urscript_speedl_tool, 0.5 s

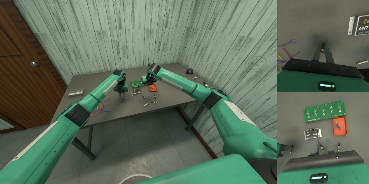R 67 460 625, -14 86 48, 96 0 28, 24. L -140 553 571, -1 100 -8, 100 0 -5, 19. Camera 590, 0 66 75, 100 0 0

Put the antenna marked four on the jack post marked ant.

speedl(in_tool([0.000, 0.000, 0.000, 0.00, 0.00, 0.00]), a=5) # right
rq_move(199) # right
speedl(in_tool([0.000, 0.004, 0.043, 0.00, 0.00, -0.02]), a=5) # left
rq_move(212) # left
